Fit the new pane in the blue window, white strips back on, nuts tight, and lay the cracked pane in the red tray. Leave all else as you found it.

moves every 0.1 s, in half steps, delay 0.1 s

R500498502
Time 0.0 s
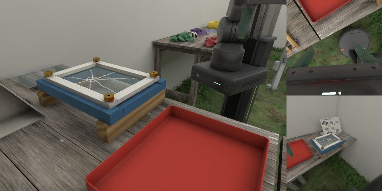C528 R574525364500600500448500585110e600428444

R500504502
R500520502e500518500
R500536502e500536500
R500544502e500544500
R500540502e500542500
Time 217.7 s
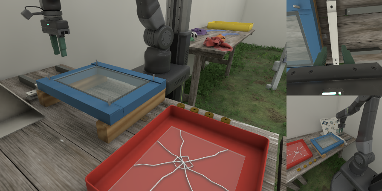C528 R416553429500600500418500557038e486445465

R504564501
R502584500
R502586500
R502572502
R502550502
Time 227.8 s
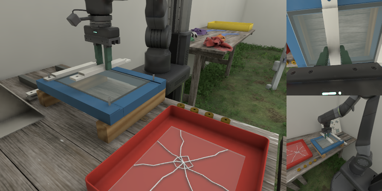C528 R470553391499600500419499558029e508442457

R589500437
R584502441
R561514457
R535526474
R514520490
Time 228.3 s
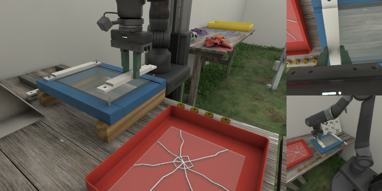C528 R492555375499600500419499558029e515445449

R504506499
hold
hold
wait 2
R497500504
hold
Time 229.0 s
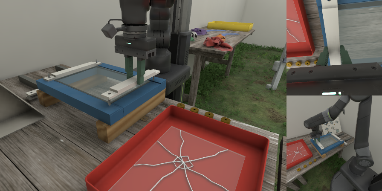C528 R494558374499600500419500558029e516446447

hold
hold
R500500502
R498504502
R500504502
R500504500
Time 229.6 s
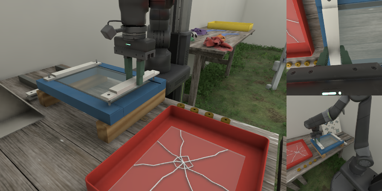C528 R493559374499600500419499558029e515446446

R502504500
R502504500
R502510502
R502516502
R502520502
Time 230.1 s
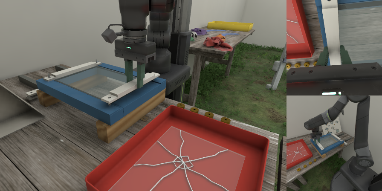C528 R493561374499600500419499558029e515446445

R500518502
R500512502
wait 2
R500498500500500500510
R500498502500500500509
hold
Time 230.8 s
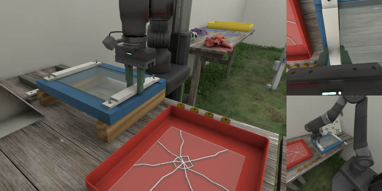C528 R493564374499600500419499558029e515448443

hold
R500492502
R500466502
R490440508
R453442534
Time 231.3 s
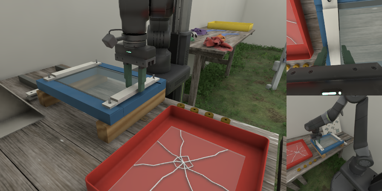C528 R493562374499600500419499558038e515447444

R413462561
R390482577
R385494580
R385500580500500500500
R386500578
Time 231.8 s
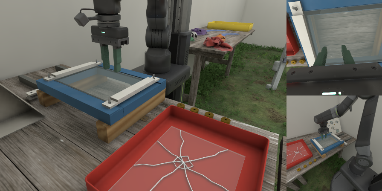C528 R472553388500600500419500558038e508442456

R385500580
R383500582
R383500580
R385500580
R386500578
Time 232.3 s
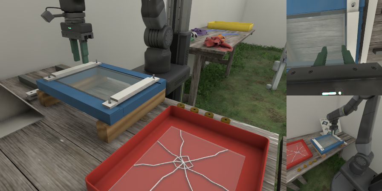C528 R441553409500600499419501558038e497442461

R390500575
R413500561
R439500543
R470500521
R491498506
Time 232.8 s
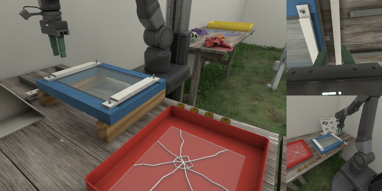C528 R415553426500600499419501558038e485445463

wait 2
R502500500
hold
R504500501
R504500499
hold
